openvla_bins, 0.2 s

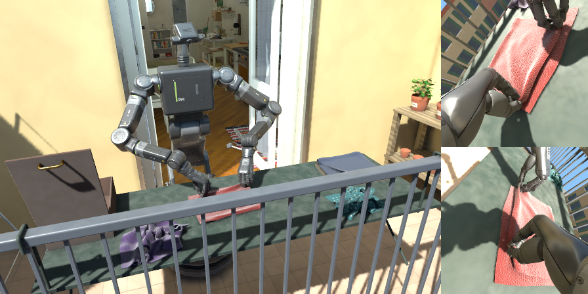R -93 223 1543, 4 91 42, 100 -6 5, 2, tips 14 38 125, 17 53 126, 4 56 125, -12 46 120, -28 49 109. L 114 188 1595, 4 91 42, 27 -42 87, 0, tips 14 -38 125, 18 -53 126, 4 -52 126, -12 -47 122, -27 -49 109. Base. Camera 1623, -4 -91 -42

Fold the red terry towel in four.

125 127 131 128 128 128 0 128 128 128 128 128 128 128 128 128 128 128 128 128 128 128 126 128 130 128 128 128 0 128 128 128 128 128 128 128 128 128 128 128 128 128 128 128 128 128 128
